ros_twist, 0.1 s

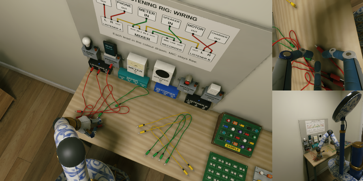R 399 131 36, 39 -40 -83, -56 61 -56, 26, tips 0 -21 133, 18 11 133, -18 11 132. Base. Camera 199 -172 1282, 35 13 -93, 38 -92 1

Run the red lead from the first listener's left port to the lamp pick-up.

twist: {linear: {x: 0.014, y: -0.042, z: -0.051}, angular: {x: 0.00, y: 0.00, z: 0.00}}
gripper: {position: 0.027}
thumb: {thumb_x: 0.000, thumb_y: 0.000, thumb_z: 0.000}
index: {index_x: 0.000, index_y: 0.000, index_z: 0.000}
middle: {middle_x: 0.000, middle_y: 0.000, middle_z: 0.000}
cmd_vel: {linear: {x: 0.000, y: 0.000}, angular: {z: 0.00}}
